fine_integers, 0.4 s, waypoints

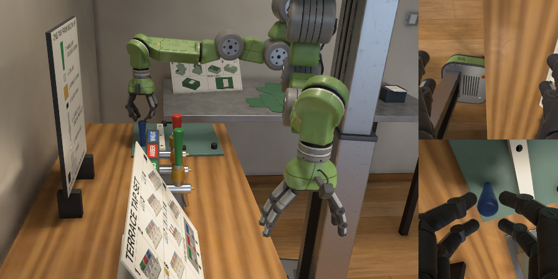R 587 -121 127, -1 0 -100, -100 9 1, 24, tips 18 -20 147, 18 20 147, -18 20 147, -18 -20 147. L 115 596 188, 0 0 -100, 99 13 0, 126, tips 18 74 147, 18 -74 147, -18 -74 147, -18 74 147. Base. Camera 278 1280 648, 4 -92 -39, -100 -6 4
58668,-12140,12748,21135,-23158,-40,2383,1812,-1976,14671,1842,2007,14687,-1842,1962,14665,-1842,-1956,14700,11482,59637,18821,-20694,-23627,-7,12610,1843,7399,14658,1842,-7407,14654,-1842,-7407,14654,-1842,7407,14654,0,0,0

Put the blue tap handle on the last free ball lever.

58712,-11996,10188,21109,-23196,-3,2375,1808,-1981,14669,1842,2040,14712,-1842,1965,14698,-1842,-1937,14699,11484,59634,18823,-20694,-23628,-11,12610,1842,7401,14657,1842,-7407,14654,-1842,-7407,14654,-1842,7408,14653,7,11,1
